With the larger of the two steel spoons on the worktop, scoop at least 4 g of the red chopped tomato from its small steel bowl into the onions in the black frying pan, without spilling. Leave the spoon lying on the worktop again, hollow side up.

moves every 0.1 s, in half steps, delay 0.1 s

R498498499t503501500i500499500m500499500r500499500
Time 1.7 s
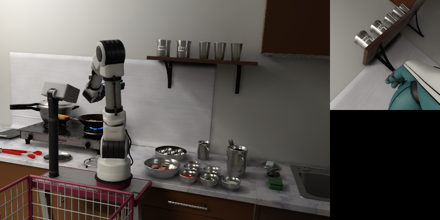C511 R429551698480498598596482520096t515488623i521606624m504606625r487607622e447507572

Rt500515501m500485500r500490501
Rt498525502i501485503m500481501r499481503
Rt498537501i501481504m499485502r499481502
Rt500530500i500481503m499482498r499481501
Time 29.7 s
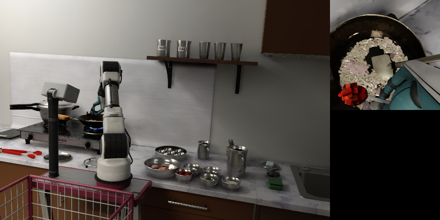C511 R388606756417556500556583502000t516544622i522556626m505533590r490542610e434532661

R492502501474520521500
R493502500475520524500
R494502501476520525500
R497500500478520526500
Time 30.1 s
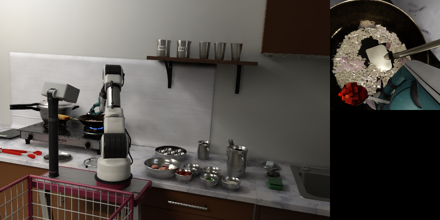C511 R386607757410543504541589479000t516544622i522556626m505533590r490542610e437536666

R498500499478518526500
R503502500477518528500
R501500498478518529500
R501500498480518530500
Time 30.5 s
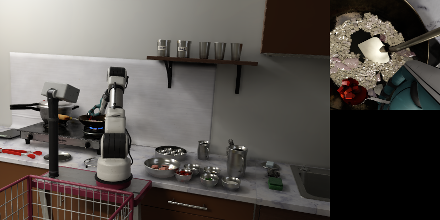C511 R385607757405529510523590463000t516544622i522556626m505533590r490542610e443539669

R501500498480516530500
R501500498478516529500
R500500497478518529500
R500498497482518527500
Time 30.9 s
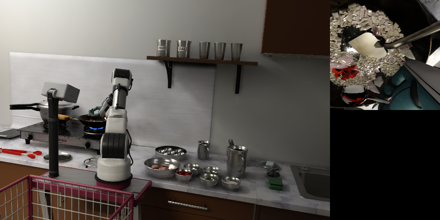C511 R386607758403509521496584446000t516544622i522556626m505534590r490542610e449541672

R501500498485514524500
R500500497489508514500
R500498497
hold
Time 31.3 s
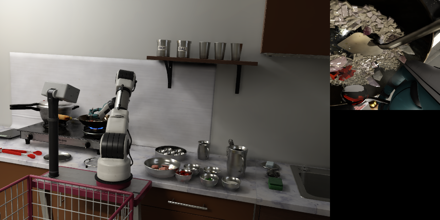C511 R386607758404500527483579441000t516544622i522556626m505534590r490542610e452542673

hold
hold
hold
R500498497
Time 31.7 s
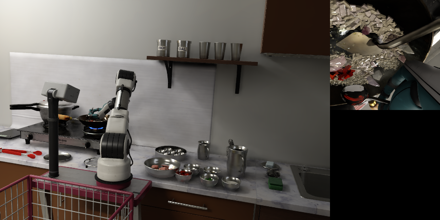C511 R386607758404500527483579441000t516544622i522556626m505534590r490542610e452542673

R500500497
hold
R500498497
hold
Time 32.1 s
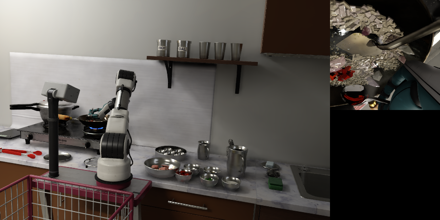C511 R386607758404500527483579441000t516544622i522556626m505534590r490542610e452542673

hold
hold
hold
hold
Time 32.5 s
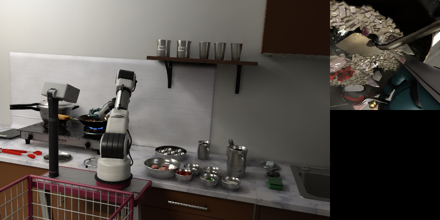C511 R386607758404500527483579441000t516544622i522556626m505534590r490542610e452542672

hold
hold
hold
hold
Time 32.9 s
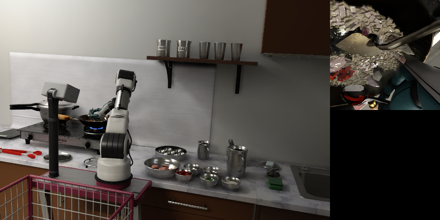C511 R386607758404500527483579441000t516544622i522556626m505534590r490542610e452542672

hold
hold
hold
hold
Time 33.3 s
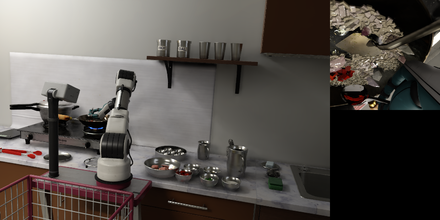C511 R386607758404500527483579441000t516544622i522556626m505534590r490542610e452542672

hold
hold
hold
hold
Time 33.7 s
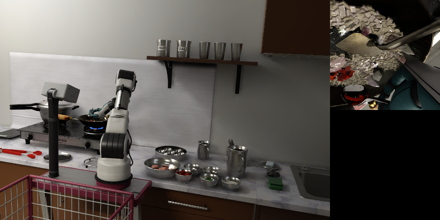C511 R386607758404500527483579441000t516544622i522556626m505534590r490542610e452542672

hold
hold
hold
hold
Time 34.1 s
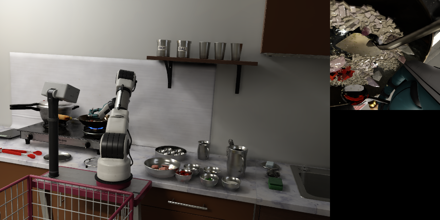C511 R386607758404500527483579441000t516544622i522556626m505534590r490542610e452542672

hold
hold
hold
hold
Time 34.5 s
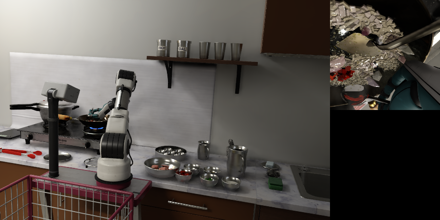C511 R386607758404500527483579441000t516544622i522556626m505534590r490542610e452542672

hold
hold
hold
hold
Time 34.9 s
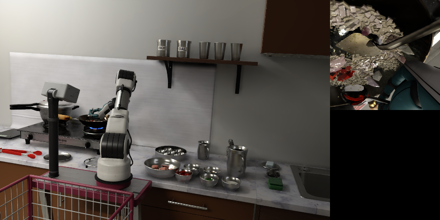C511 R386607758404500527483579441000t516544622i522556626m505534590r490542610e452542672

hold
hold
hold
hold
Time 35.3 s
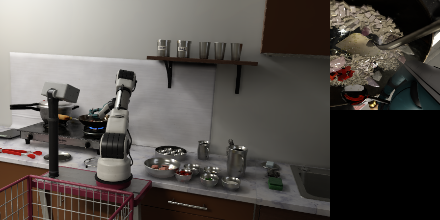C511 R386607758404500527483579441000t516544622i522556626m505534590r490542610e452542672

hold
hold
hold
hold
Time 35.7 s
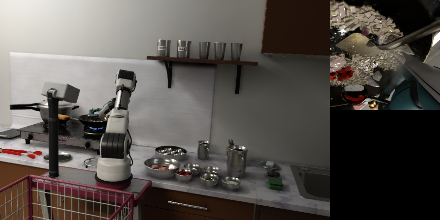C511 R386607758404500527483579441000t516544622i522556626m505534590r490542610e452542672

hold
hold
hold
hold
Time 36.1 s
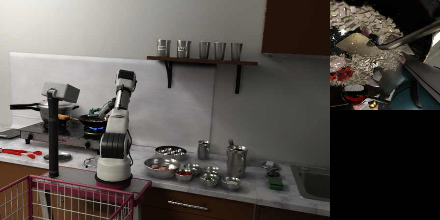C511 R386607758404500527483579441000t516544622i522556626m505534590r490542610e452542672

hold
hold
hold
hold
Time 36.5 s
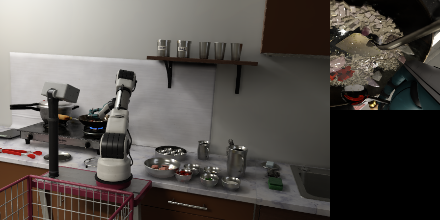C511 R386607758404500527483579441000t516544622i522556626m505534590r490542610e452542672

hold
hold
hold
hold
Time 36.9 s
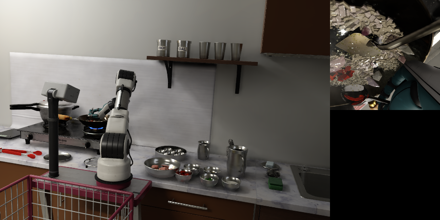C511 R386607758404500527483579441000t516544622i522556626m505534590r490542610e452542672

hold
hold
hold
hold
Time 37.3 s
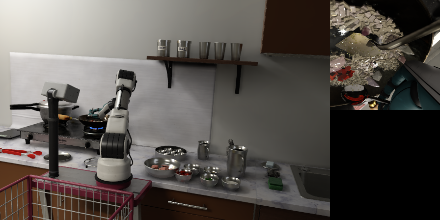C511 R386607758404500527483579441000t516544622i522556626m505534590r490542610e452542672

hold
hold
hold
hold
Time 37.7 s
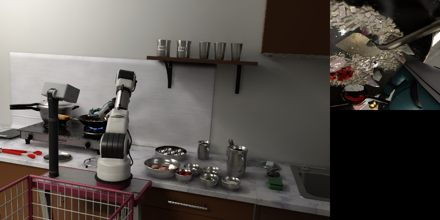C511 R386607758404500527483579441000t516544622i522556626m505534590r490542610e452542672

hold
hold
hold
hold
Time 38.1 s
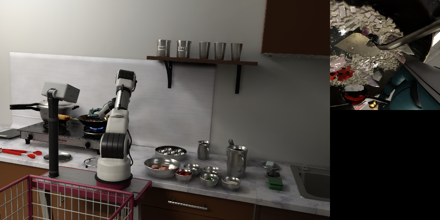C511 R386607758404500527483579441000t516544622i522556626m505534590r490542610e452542672

hold
hold
hold
hold
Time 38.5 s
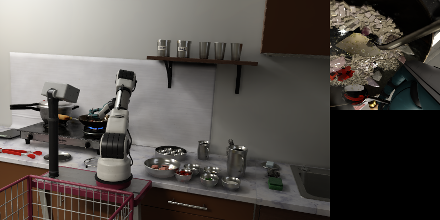C511 R386607758404500527483579441000t516544622i522556626m505534590r490542610e452542672

R501480498508494493500
R502464497515488484500
R501450496520482477500
R501446496522480474500
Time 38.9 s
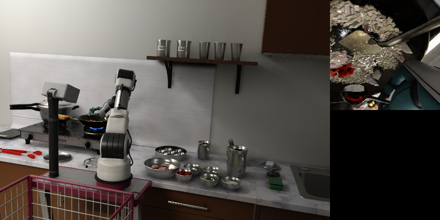C511 R386602757402507520495584447000t516544622i522556626m505534590r490542610e450540670

R504444495523480472500
R505444494523482472500
R510446490524482475500
R514446488526482475500
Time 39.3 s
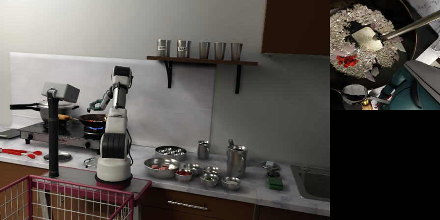C511 R388593756403521510516590460000t516544622i522556626m505534590r490542610e445535666

R523452482528484476500
R530454477530486477500
R543462470532488481500
R553468463534488485500
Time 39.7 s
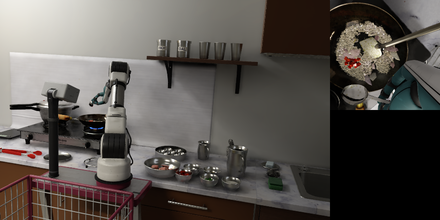C511 R393584752407535505534592481000t516544622i522556626m505534590r490542610e445527656

R571480456536492489500
R584488448538494493500
R593496443538498496500
R596502442537498498500
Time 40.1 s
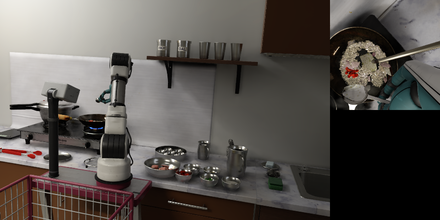C511 R408581743408539510540591507000t516544622i522556626m505534590r490542610e451515637

R597506445534496495500
R599510449530496493500
R600514453524494491500
R602518454521492488500
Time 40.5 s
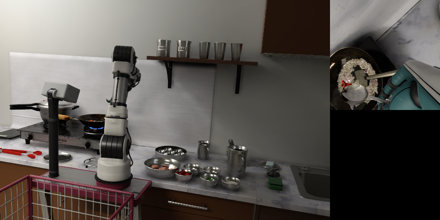C511 R432584732409539517542585531000t516544622i522556626m505534590r490542610e455510622

R601520459518490486500
R600520460518490483500
R603522463513490482500
R600522463512488481500
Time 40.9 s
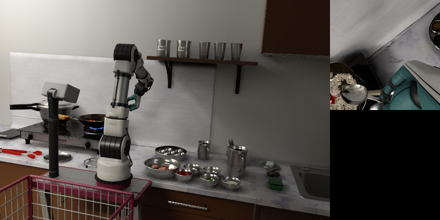C511 R450588725412545516547577543000t516544622i522556626m505534590r490542610e458508617

R603526463510486480500
R601526466510486480500
R602528467510486477500
R600528467510486477500
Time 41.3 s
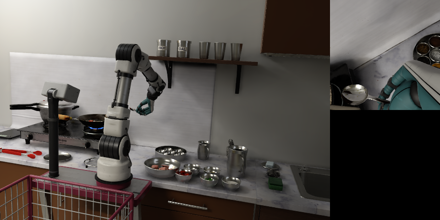C511 R475595717419557511553565554000t516544622i522556626m505534590r490542610e462509617

R602530467510484477500
R601530469508484479500
R600530470508482476500
R599532472508482476500
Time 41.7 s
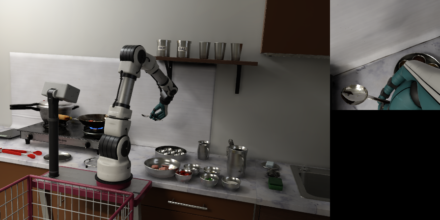C511 R494602712426567507555554563000t516544622i522556626m505534590r490542610e468510620

R599532472509480474500
R600532473509480474500
R602532471509480474500
R602534471511480476500
